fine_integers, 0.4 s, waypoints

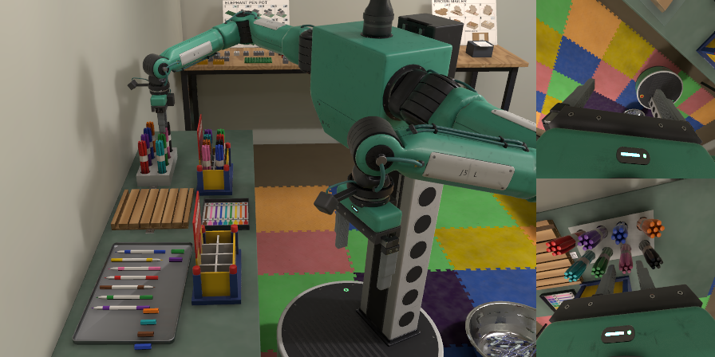R 477 -564 158, 0 0 -100, -40 -91 0, 38. L 436 515 321, 0 0 -100, 0 -100 0, 110. Base. Camera 880 1067 850, -39 -79 -48, -90 44 0
47697,-56446,15833,30735,-6477,-48,3781,43590,51515,32092,31401,-16,-24,11000,0,0,0

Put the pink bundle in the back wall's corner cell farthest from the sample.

47731,-56407,13775,30636,-6447,-9,3781,43614,51503,32092,31390,-16,-28,11000,10,12,3
